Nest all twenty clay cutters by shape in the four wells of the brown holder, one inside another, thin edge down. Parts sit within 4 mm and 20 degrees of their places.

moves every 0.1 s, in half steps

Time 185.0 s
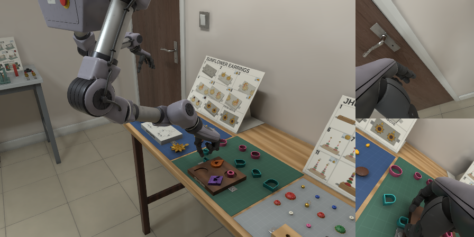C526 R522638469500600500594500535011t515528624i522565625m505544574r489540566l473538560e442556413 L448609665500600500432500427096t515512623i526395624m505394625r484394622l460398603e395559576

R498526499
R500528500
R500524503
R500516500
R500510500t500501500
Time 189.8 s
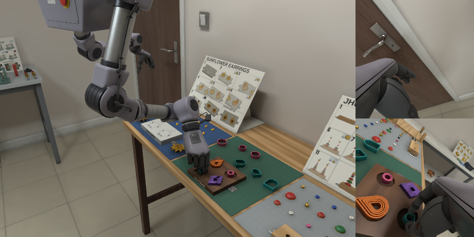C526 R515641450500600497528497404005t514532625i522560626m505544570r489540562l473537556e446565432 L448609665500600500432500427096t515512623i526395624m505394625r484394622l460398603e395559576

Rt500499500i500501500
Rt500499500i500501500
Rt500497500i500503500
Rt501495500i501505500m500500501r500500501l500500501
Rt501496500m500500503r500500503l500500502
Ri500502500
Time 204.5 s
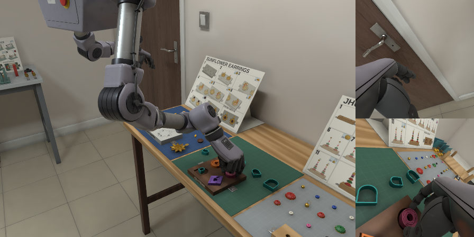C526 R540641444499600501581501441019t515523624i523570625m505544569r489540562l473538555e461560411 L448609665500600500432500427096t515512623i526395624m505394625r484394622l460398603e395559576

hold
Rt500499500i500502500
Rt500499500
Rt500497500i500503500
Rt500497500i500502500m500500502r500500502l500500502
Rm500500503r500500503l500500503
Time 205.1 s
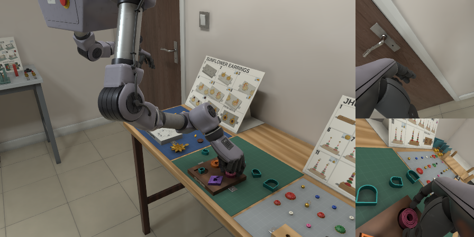C526 R540641443499600501581501441024t515520624i523574625m505544570r489540563l473538556e461560411 L448609665500600500432500427096t515512623i526395624m505394625r484394622l460398603e395559576

Rm500500504r500500503l500500503
R500492500r500500502l500500502
R500480500m500500502r500500502
R499472507500496500500t500496500i500504500l500500501
R499470520500490500500
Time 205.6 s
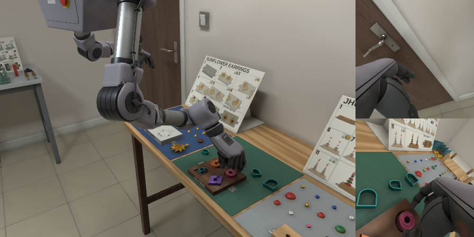C526 R540637445499600501582501443027t514517624i523576625m505544574r489540566l473538559e461560410 L448609665500600500432500427096t515512623i526395624m505394625r484394622l460398603e395559576

R500472547500476500500
R504476581500458500500
R505482605500444500500
R504492612500440500500
R504500615501438498500
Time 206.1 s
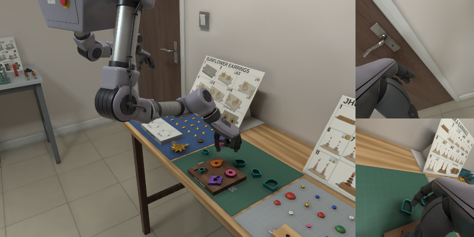C526 R541632468499600500599501483030t514515624i523578625m505544574r489540566l473538559e456564420 L448609665500600500432500427096t515512623i526395624m505394625r484394622l460398603e395559576

R506508616501438498500
R504514615500438500500
R504518615502438501500
R504518599503446500500
R504516571503460500500
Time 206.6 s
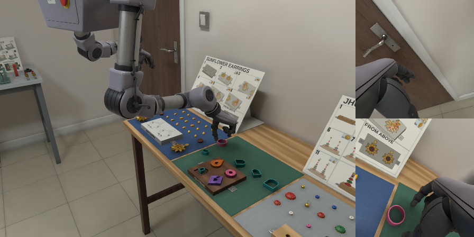C526 R542635495500600499595500532030t514515624i523578625m505544574r489540566l473538559e457570438 L448609665500600500432500427096t515512623i526395624m505394625r484394622l460398603e395559576

R501512540502478501500
hold
hold
hold
hold
hold
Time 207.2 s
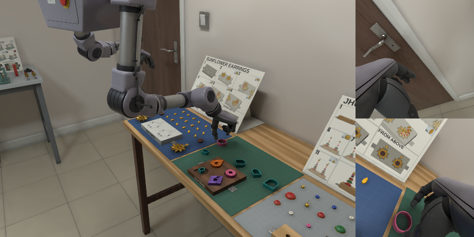C526 R542637500500600500591500541030t514515624i523578625m505544574r489540566l473538559e458570441 L448609665500600500432500427096t515512623i526395624m505394625r484394622l460398603e395559576

R500514500
R500528500501500498500
R502530501
R500524500
R500514500
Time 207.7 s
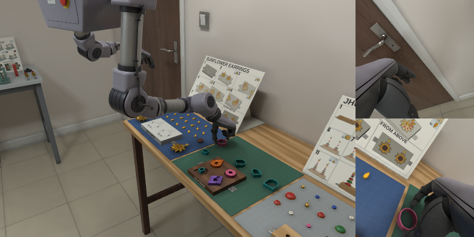C526 R543642500500600501591500541030t514515624i523578625m505544574r489540566l473538559e459571442 L448609665500600500432500427096t515512623i526395624m505394625r484394622l460398603e395559576

R500510500t501503500i500499500
Rt501506500i500495500
hold
Rt500505500i500496500
Rt500504500i500496500
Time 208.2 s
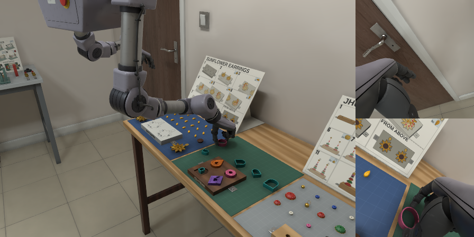C526 R543644500500600501591500541023t515520624i523574625m505544574r489540566l473538559e460571442 L448609665500600500432500427096t515512623i526395624m505394625r484394622l460398603e395559576

Rt500502500i500497500r500500499
R500498500m500500498r500500498l500500498
R500484500t501504499i500496499m500500497r500500497
R500470497500498500500m500500497r500500497l500500497
R500462487500492500500m500500497
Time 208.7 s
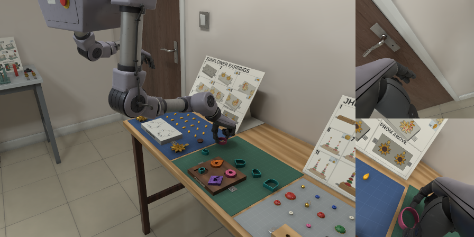C526 R543641500500600501591499542022t515521624i523573625m505544572r489540564l473538558e459570441 L448609665500600500432500427096t515512623i526395624m505394625r484394622l460398603e395559576

R500464469500484500500
R499470435499468502500
R499476406499454502500
R499484391500444500500
R499490388500442500500
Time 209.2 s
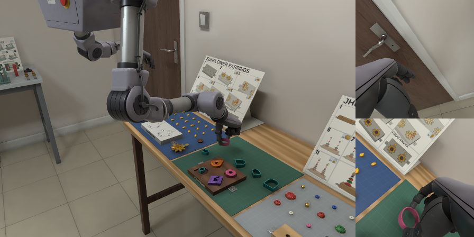C526 R542633485500600500576500565022t515521624i523573625m505544570r489540562l473538556e466562414 L448609665500600500432500427096t515512623i526395624m505394625r484394622l460398603e395559576

R497494387502440501500
R497498387500442503500
R498500395500448503500
R501502408502454501500
R502502419500458500500
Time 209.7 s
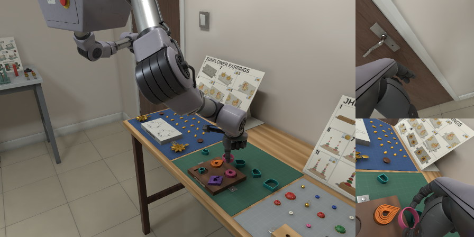C526 R541633456500600500534500594022t515521624i523573625m505544570r489540562l473538556e492534384 L448609665500600500432500427096t515512623i526395624m505394625r484394622l460398603e395559576

R502500437499468502500
R500500459499480502500
R501500483500492500500
hold
hold
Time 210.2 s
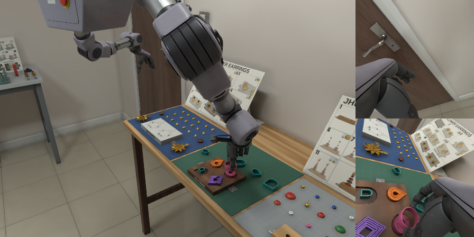C526 R541633445500600500514500599022t515521624i523573625m505544570r489540562l473538556e504522382 L448609665500600500432500427096t515512623i526395624m505394625r484394622l460398603e395559576

R501500498
hold
hold
R501510498500500503500
R501520496
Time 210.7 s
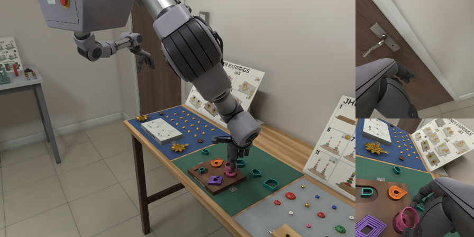C526 R542634444499600500514500599022t515521624i523573625m505544570r489540562l473538556e504523382 L448609665500600500432500427096t515512623i526395624m505394625r484394622l460398603e395559576

R501520498502500501500
R500518500
R500514500
R499512502
R502512501
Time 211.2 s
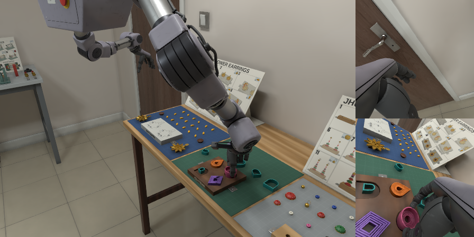C526 R542638444499600501514499599022t515521624i523573625m505544570r489540562l473538556e501529384 L448609665500600500432500427096t515512623i526395624m505394625r484394622l460398603e395559576

R502512501
R500510500
R500510500
R500508500
hold
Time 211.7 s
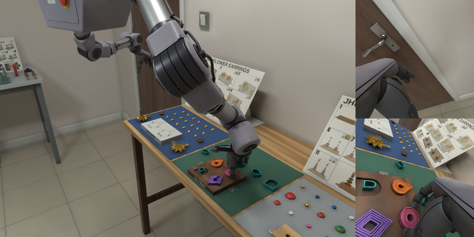C526 R542641444499600501514499599022t515521624i523573625m505544570r489540562l473538556e499532386 L448609665500600500432500427096t515512623i526395624m505394625r484394622l460398603e395559576

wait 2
Rt500502500i500498500
Rt500499500i500499500
Ri500501500
Rt500499500
Rt500499500i500501500
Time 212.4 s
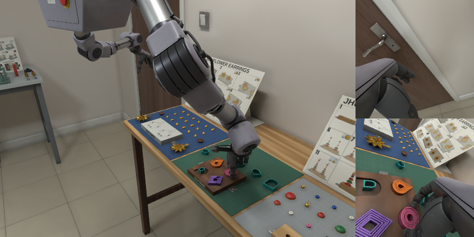C526 R542641444499600501514499599024t515520624i523574625m505544570r489540562l473538556e499532386 L448609665500600500432500427096t515512623i526395624m505394625r484394622l460398603e395559576

Rt500499500i500502500
Rt500498500i500502500
Rt500497500m500500501r500500501l500500501
Rm500500503r500500502l500500502
Rt500498500m500500504r500500503l500500503
R500494500
